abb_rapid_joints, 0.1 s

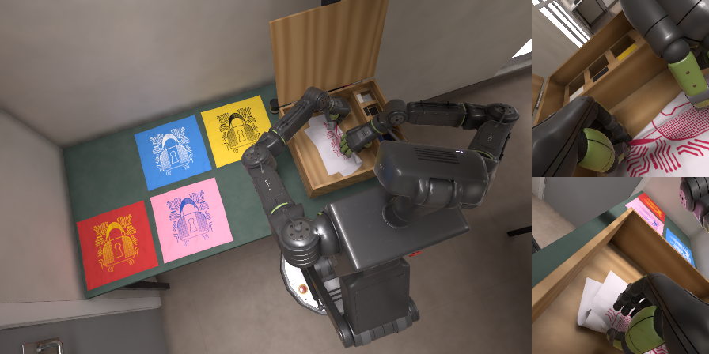R joints 57 58 -76 125 86 -55 -34, 318 -116 56, 1 1 -100, -5 100 0, 26, tips 15 26 125, 21 67 126, 4 68 126, -13 68 122, -28 70 109. L joints 63 7 -77 71 82 -58 -34, 469 -118 29, 0 0 -100, -1 100 0, 0, tips 15 -40 122, 22 -49 125, 3 -44 124, -12 -47 122, -28 -49 110. Torso joints 412. Base. Camera -46 310 1194, 32 -8 -95, -32 -95 -3
T_ROB_R: MoveAbsJ [56.5,57.9,-76.4,125.2,86.2,-54.9,-33.7], vmax, fine, tool0;
T_ROB_R: g_MoveTo 26.2;
T_ROB_R: Set_thumb [14.8,26.1,124.5];
T_ROB_R: Set_index [20.8,67.2,125.6];
T_ROB_R: Set_middle [3.9,67.5,125.5];
T_ROB_R: Set_ring [-12.6,67.6,121.7];
T_ROB_R: Set_little [-27.9,69.8,109.4];
T_ROB_L: MoveAbsJ [63.4,6.9,-76.6,71.5,81.6,-58.0,-33.7], vmax, fine, tool0;
T_ROB_L: g_MoveTo 0.0;
T_ROB_L: Set_thumb [15.2,-39.9,122.5];
T_ROB_L: Set_index [21.9,-49.0,125.1];
T_ROB_L: Set_middle [3.2,-43.7,123.8];
T_ROB_L: Set_ring [-12.5,-47.4,121.9];
T_ROB_L: Set_little [-27.7,-48.5,109.6];
Set_torso [411.9];
Set_base [0.0,0.0,0.0];

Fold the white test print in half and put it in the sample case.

T_ROB_R: MoveAbsJ [58.3,57.7,-76.3,126.5,86.8,-55.9,-31.6], vmax, fine, tool0;
T_ROB_R: g_MoveTo 26.1;
T_ROB_R: Set_thumb [14.7,26.3,124.5];
T_ROB_R: Set_index [20.7,67.1,125.6];
T_ROB_R: Set_middle [3.9,67.4,125.6];
T_ROB_R: Set_ring [-12.5,67.5,121.7];
T_ROB_R: Set_little [-28.0,69.1,110.0];
T_ROB_L: Set_thumb [19.2,-68.7,107.4];
T_ROB_L: Set_index [19.4,-32.9,116.5];
T_ROB_L: Set_middle [5.1,-37.9,119.8];
T_ROB_L: Set_little [-27.5,-49.1,109.6];
Set_base [0.0,0.1,0.0];
